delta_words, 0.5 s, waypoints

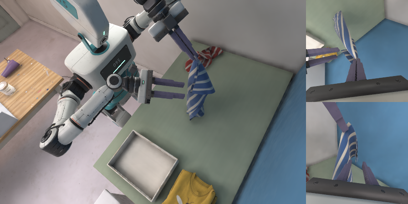R -9 607 394, 95 31 -5, -6 0 -100, 42. L 45 489 458, 53 74 -41, 82 -31 48, 3. Base. Camera 1004, -17 85 50, 98 20 0

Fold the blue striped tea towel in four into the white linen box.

R right 36 down 11 away 1 tipaway 0 L right 0 open 3 B500500500
